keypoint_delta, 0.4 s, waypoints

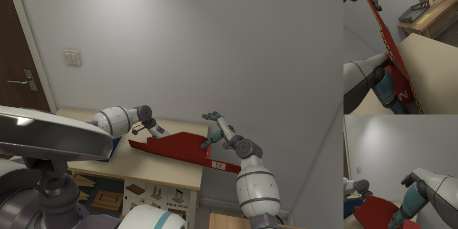R 152 864 968, -66 61 44, 11 -51 86, 119, tips 22 -13 152, 30 130 154, 6 130 154. L -51 1092 1064, 0 100 7, -96 -2 29, 119, tips 21 44 131, 30 -160 130, 6 -161 131. Base. Camera 1913, 0 62 78, 100 0 0

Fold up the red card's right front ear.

R501500502501500500501501500t499501500i500500500m500500500 L507510497487491502485507501t501501500i500500500m501504504 B500500500
